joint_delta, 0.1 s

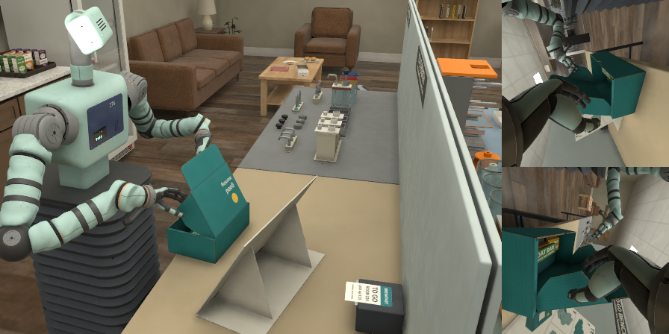R joints 14 50 -33 133 65 -40 -56, 378 -83 165, 75 32 -59, -27 95 16, 47, tips 13 9 104, 17 70 106, 3 69 105. L joints -14 40 5 133 101 -60 -87, 357 224 164, 79 -21 -58, 15 98 -16, 31, tips 13 -17 104, 18 -61 105, 3 -60 105. Torso joints 281. Base. Camera 985 -1224 878, -29 86 -41, 95 32 -1

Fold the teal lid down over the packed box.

R494505503516496485522499t500501500i501499500m500500500 L532518483488481495554506t500503500i500497500m500496500 B500500500
